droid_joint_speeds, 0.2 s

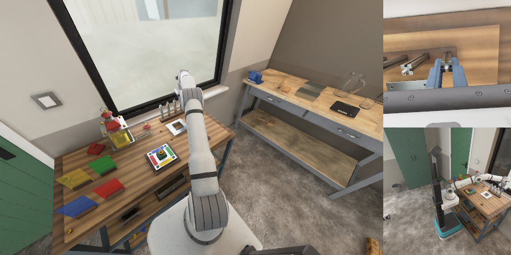R joints 26 60 42 8 64 -31, 782 -316 149, 26 1 -97, 6 -100 1, 15. Torso joints 532. Base. Camera -8 105 707, 60 -39 -70, -55 -83 0

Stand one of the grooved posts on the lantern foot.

[0.00, -0.05, -0.06, -0.01, 0.11, 0.02, 1.00, 0.000, 0.000, 0.000, 0.00]
